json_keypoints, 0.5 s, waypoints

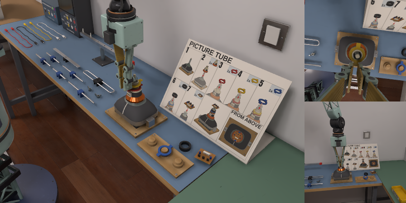R 544 312 177, 0 0 -100, 93 -36 0, 11. Base. Camera 1012 -377 710, -37 71 -60, 88 47 1
{"arm": {"points": [543.9, 312.1, 297.2, 529.9, 318.0, 177.2, 558.7, 306.7, 177.2]}, "base": [0.0, 0.0, 0.000]}

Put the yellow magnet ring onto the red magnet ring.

{"arm": {"points": [544.3, 312.7, 286.8, 531.6, 317.5, 166.8, 557.2, 307.5, 166.9]}, "base": [0.1, 0.0, 0.000]}
